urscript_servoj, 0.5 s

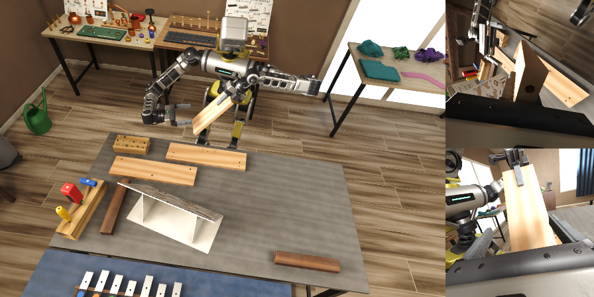R joints 46 37 -39 83 147 -88 103, 412 -94 1013, -42 91 8, 91 42 0, 110. L joints 124 53 -94 127 113 -57 101, 362 59 1090, 27 -58 -77, -32 70 -64, 18. Torso joints 349. Base. Camera 1283 295 1921, -61 -13 -78, -30 95 8
servoj([0.7961, 0.6454, -0.6720, 1.4524, 2.5659, -1.5330, 1.7972]) # right
rq_move(0) # right
servoj([2.1616, 0.9330, -1.6464, 2.2157, 1.9642, -0.9908, 1.7653]) # left
rq_move(214) # left
set_torso([0.349])
set_base([0.000, 0.000, 0.0000])

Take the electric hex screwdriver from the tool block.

servoj([0.7945, 0.6463, -0.6718, 1.4556, 2.5662, -1.5325, 1.7975]) # right
servoj([2.1622, 0.9397, -1.6444, 2.2201, 1.9634, -0.9865, 1.7650]) # left
rq_move(255) # left
set_base([0.000, 0.000, -0.2376])
